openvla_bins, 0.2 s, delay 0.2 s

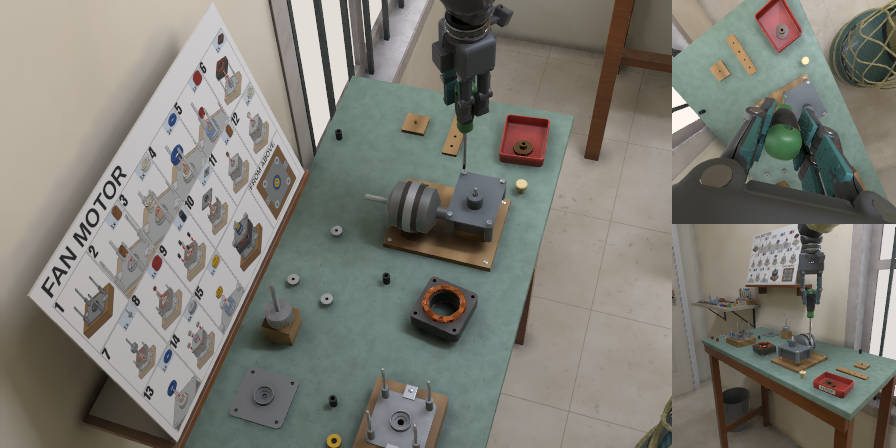R 201 -192 1387, 11 57 82, 39 73 -56, 31. Camera 1278, -9 -59 -80

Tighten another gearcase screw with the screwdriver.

128 128 128 119 82 65 46
